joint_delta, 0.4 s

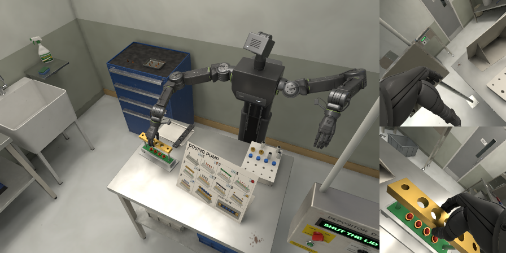R joints 73 62 -76 78 70 -54 23, 617 -416 1057, -3 1 -100, 100 -6 -3, 34, tips 13 15 105, 20 62 105, 5 62 105, -9 36 47, -18 35 43. L joints 38 117 -17 118 108 -64 20, 393 411 1303, 0 0 -100, -100 0 0, 81, tips 13 10 103, 18 -89 104, 3 -90 105, -11 -90 102, -24 -88 86. Torso joints 838. Base. Camera 1322 306 2197, -58 -38 -72, -50 87 -5

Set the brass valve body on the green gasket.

R499494499499477499536485t503538484i499480494m499481492r500499500l500500500 L506501493501501501498500 B500500500
